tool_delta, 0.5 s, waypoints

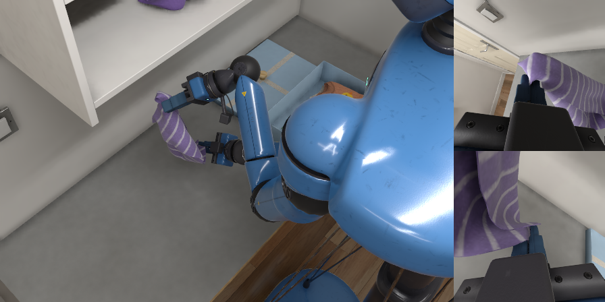R -59 1212 956, -72 49 49, 18 -56 81, 6. L -137 926 862, -86 50 -6, 38 73 57, 4. Base. Camera 1333, 1 79 61, 100 -1 0

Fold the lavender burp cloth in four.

R512533475503496461494 L473498525489507493502 B500500500
